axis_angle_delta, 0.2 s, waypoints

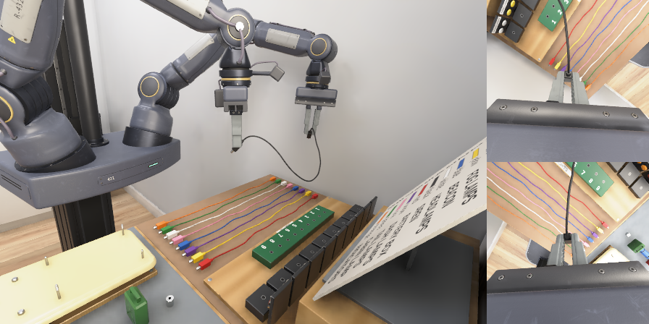R 489 41 240, 6 4 -100, 50 -87 0, 11. L 586 303 239, 3 -7 -100, -95 -32 0, 11. Base. Camera 760 -419 382, -45 83 -34, 86 50 7

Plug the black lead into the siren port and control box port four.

right position: 3.1 1.2 1.1; rotation: 0.36 -0.70 -0.61 9.8; gripper: 0.0
left position: 3.2 -1.5 1.1; rotation: -0.83 -0.30 0.47 8.5; gripper: 0.0
base: 0.1 0.0 0.1
